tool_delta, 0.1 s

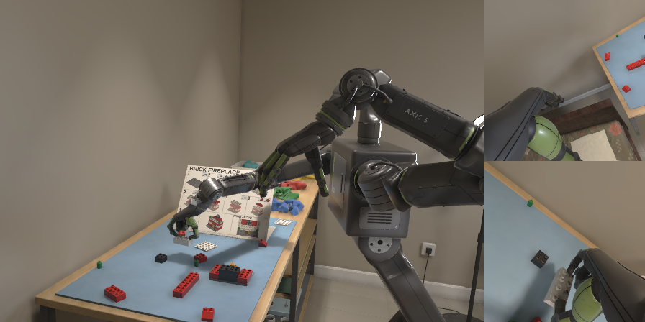R -197 526 1309, 0 100 2, -93 0 37, 30, tips 16 16 108, 16 78 108, 6 45 64, -10 42 57, -22 42 52. L 107 182 719, 0 100 0, 100 0 -3, 96, tips 15 12 123, 21 -106 124, 4 -106 125, -13 -107 122, -28 -104 102. Base. Camera 1410, 1 18 98, 100 -3 0

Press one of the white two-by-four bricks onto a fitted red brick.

R513476498500500482485t500504499i500497499m500500501r500500501l501499501 L500500500500500500500 B500500500
